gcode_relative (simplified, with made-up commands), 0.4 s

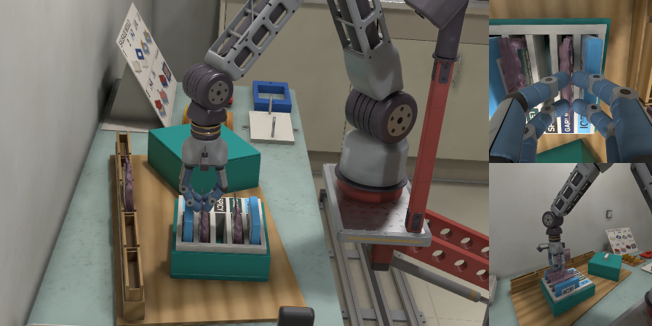R 681 272 148, -1 -1 -100, 100 5 -1, 1, tips 19 -8 146, 18 9 146, -18 9 146, -18 -8 146. Base. Camera 667 1751 946, -4 -90 -43, -100 1 7

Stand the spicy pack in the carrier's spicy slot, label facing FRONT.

G91 G1 X-0.1 Y0.1 Z16.1 A0.0 B0.0 C0.0 S5.2
M100 (thumb) 0.0 -1.1 0.0
